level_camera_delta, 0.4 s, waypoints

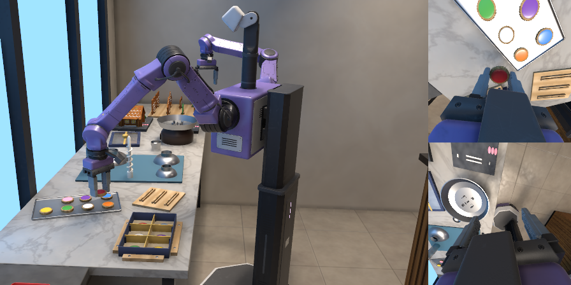R -29 411 2307, 0 100 0, 93 0 36, 94. L -368 624 1348, 0 100 1, 58 0 81, 42. Base. Camera 723, 1 31 95, 100 -3 0

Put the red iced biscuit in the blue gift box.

R502501502500500500500 L500499503500500500498 B500500519
